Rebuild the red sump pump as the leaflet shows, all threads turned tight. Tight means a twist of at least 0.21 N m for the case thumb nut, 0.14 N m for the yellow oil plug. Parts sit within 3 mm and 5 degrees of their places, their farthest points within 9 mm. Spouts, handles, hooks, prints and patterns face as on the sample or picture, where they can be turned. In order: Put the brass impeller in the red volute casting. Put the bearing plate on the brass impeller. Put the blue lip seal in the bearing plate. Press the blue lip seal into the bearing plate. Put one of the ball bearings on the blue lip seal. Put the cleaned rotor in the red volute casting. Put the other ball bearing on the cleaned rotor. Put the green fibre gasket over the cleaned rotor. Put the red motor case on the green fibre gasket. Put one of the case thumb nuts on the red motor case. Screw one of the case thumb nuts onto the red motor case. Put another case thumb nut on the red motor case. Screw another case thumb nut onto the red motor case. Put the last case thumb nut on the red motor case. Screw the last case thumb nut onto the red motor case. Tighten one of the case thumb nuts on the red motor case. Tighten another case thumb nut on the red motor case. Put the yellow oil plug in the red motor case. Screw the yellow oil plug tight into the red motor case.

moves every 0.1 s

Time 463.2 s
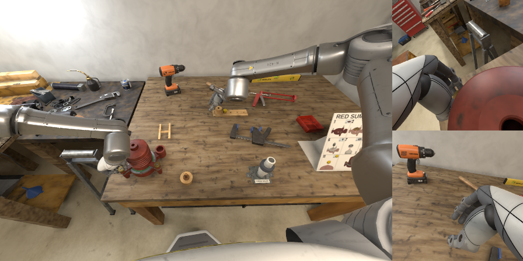C549 R524621397459591510524500597031t515527634i525574636m507574635r489543571e604532329 L418650323512599509599488504020t515469634i526433635m506433635r489457569e374547298

Lt504467487i497516495m500516493r500500497
L500499498501505500500t504463485i497518494m499518492r500500497
L500499498502515501500t504463484r500499497
L500499499503522502500t504463484m499517492r500499497
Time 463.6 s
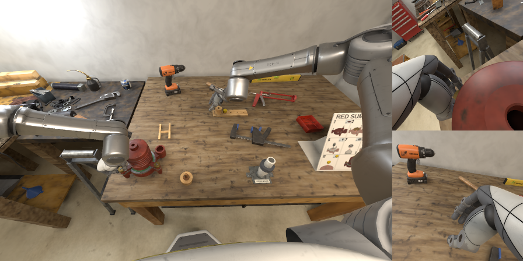C549 R524621397459591510524500597031t515527634i525574636m507574635r489543571e604532329 L418650323512599510599488498019t515468634i527433635m506433635r489457565e373547297

L500499499504524503500t504463484i496518493r500499497
L500499500504525503500t504464484i496519492m500514493
L500499500503525502500t504464484r500499498
L500499501503524502500t504464484i496520492e496491495
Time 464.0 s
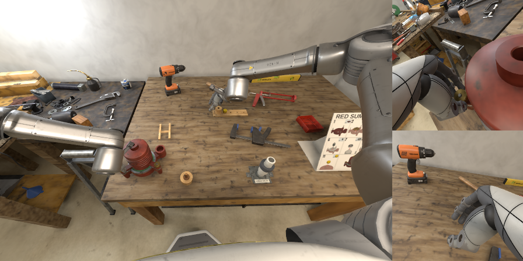C549 R524621397459591510524500597031t515527634i525574636m507574635r489543571e604532329 L418650323512599510590493458017t516467634i527433635m505435634r489455561e372544296

L500499500503524502500t504465484r500498499
L500499500503525502500t503464484m501513494
L501498501504525502500t503465485m501512495
L501498501504524502500t503465485i495522492m501510496
